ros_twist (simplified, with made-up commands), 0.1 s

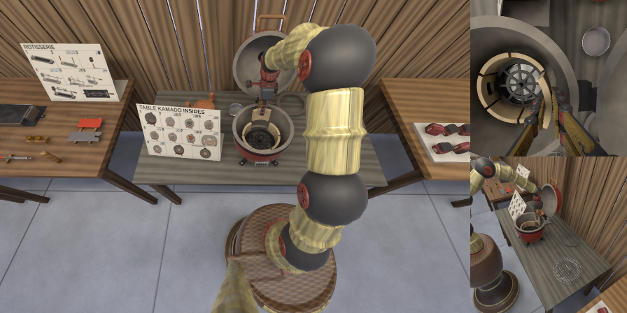R 646 12 232, 1 0 -100, 100 -9 1, 11. Base. Camera 41 188 940, 45 -3 -89, -6 -100 0

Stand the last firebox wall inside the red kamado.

twist: {linear: {x: -0.002, y: -0.007, z: -0.079}, angular: {x: 0.00, y: 0.00, z: 0.00}}
gripper: {position: 0.000}
cmd_vel: {linear: {x: 0.000, y: 0.000}, angular: {z: 0.00}}
